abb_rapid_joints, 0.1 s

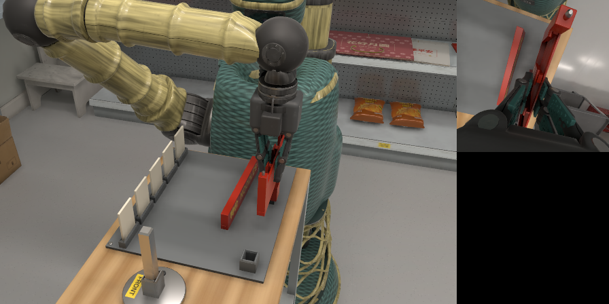R joints 140 22 86 111 139 88 -93, 442 95 89, 0 0 -100, 0 100 0, 13. Torso joints 239. Camera 1124 212 588, -79 -23 -56, -28 96 0
MoveAbsJ [140.3,22.1,85.9,111.4,138.7,88.0,-93.3], vmax, fine, tool0;
g_MoveTo 13.4;
Set_torso [238.6];

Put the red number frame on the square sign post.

MoveAbsJ [141.2,21.9,86.9,108.5,140.0,90.9,-94.3], vmax, fine, tool0;
g_MoveTo 0.0;
